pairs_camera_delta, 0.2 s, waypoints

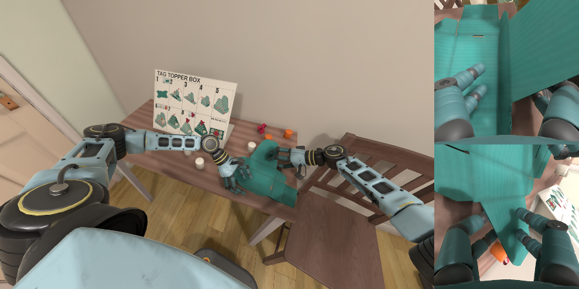R 253 62 652, -70 9 71, -64 -53 -56, 25, tips 19 -21 131, 19 20 131, -19 20 131, -19 -20 131. L 105 160 582, 62 74 26, -52 63 -58, 60, tips 19 38 131, 19 -37 131, -19 -39 130, -19 38 131. Base. Head 27 48. Camera 568, 0 -67 -74

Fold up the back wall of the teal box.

R: position x=-2 y=-17 z=-18 rotation rx=-0.6 ry=+0.4 rz=-1.0 grip=-2 thumb thumb_x=+0 thumb_y=+2 thumb_z=-1 index index_x=+0 index_y=+0 index_z=+0 middle middle_x=+0 middle_y=+0 middle_z=+0 ring ring_x=+0 ring_y=+0 ring_z=+0 | L: position x=-2 y=+5 z=+4 rotation rx=-1.2 ry=-0.9 rz=+0.4 grip=+1 thumb thumb_x=+0 thumb_y=+0 thumb_z=+0 index index_x=+0 index_y=+0 index_z=-1 middle middle_x=+0 middle_y=+3 middle_z=+1 ring ring_x=+0 ring_y=+0 ring_z=+0 | base forward=+0 left=+0 turn_left=+0.0
